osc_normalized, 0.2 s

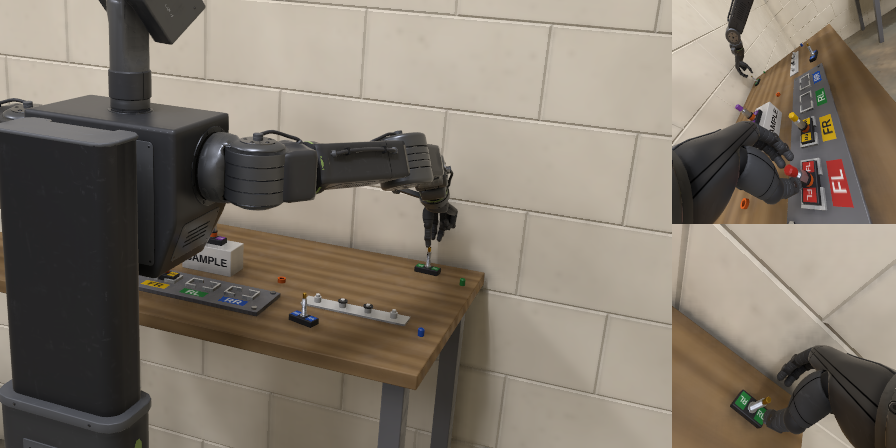R 717 -335 940, 0 0 -100, 100 -8 0, 38, tips 13 14 105, 20 65 105, 5 65 105, -9 33 56, -18 32 50. L 378 235 938, 0 0 -100, -50 86 0, 21, tips 14 -22 105, 21 -56 106, 5 -56 105, -8 -34 52, -18 -34 46. Base. Camera -1072 -769 1567, 89 33 -31, 36 -93 5

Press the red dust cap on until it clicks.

[0.000, 0.000, 0.000, 0.000, 0.000, 0.000, 0.06, 0.000, 0.000, 0.000, 0.000, 0.000, 0.000, 0.000, 0.000, 0.000, 0.000, 0.000, 0.000, 0.000, 0.000, 0.000, 0.000, 0.000, 0.000, 0.000, 0.000, 0.000, 0.45, 0.000, 0.000, 0.000, -0.006, -0.003, 0.000, 0.006, 0.002, 0.000, 0.001, 0.000, 0.013, 0.005, 0.005, 0.015, 0.000, 0.000, 0.000]
